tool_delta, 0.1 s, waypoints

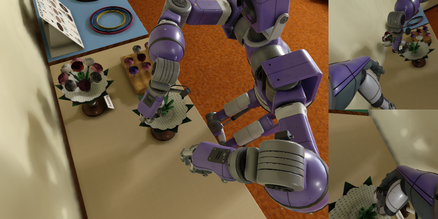R -31 734 486, 12 91 40, -67 37 -65, 42, tips 14 17 124, 24 73 126, 6 74 126, -10 43 56. L 105 561 208, 0 100 0, 86 0 -52, 80, tips 15 1 125, 24 -94 125, 6 -94 125, -10 -40 66. Base. Camera 984, 0 83 56, 100 0 0

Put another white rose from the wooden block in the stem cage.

R500500501501500500508t500495500i499506500m500506500r500500501 L500500500501500501500t500500500i500501500m500500500r500500499 B500500500
